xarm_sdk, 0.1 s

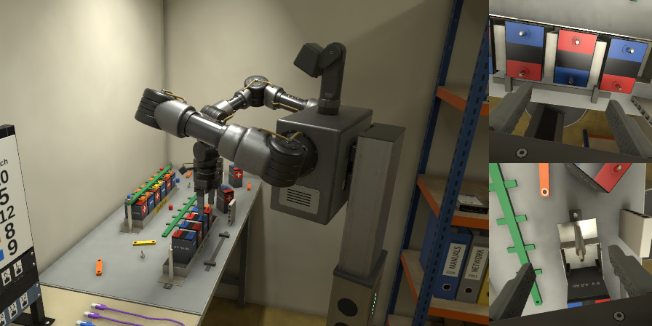R 525 -59 148, 1 1 -100, -92 -39 -1, 85. L 421 93 150, 0 1 -100, 25 -97 -1, 85. Base. Camera -295 1071 749, 47 -82 -33, -86 -52 5
right.set_servo_cartesian([525.0, -58.8, 147.8, -179.5, 0.3, -66.9])
right.set_gripper_position(656)
left.set_servo_cartesian([420.5, 92.9, 150.5, -179.5, 0.1, 14.5])
left.set_gripper_position(656)
base.move(0.0, 0.0, 0.0)

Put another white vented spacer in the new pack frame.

right.set_servo_cartesian([554.8, -120.1, 147.0, -179.6, 0.0, -64.3])
left.set_servo_cartesian([422.7, 26.6, 145.9, -179.9, 0.1, 14.5])
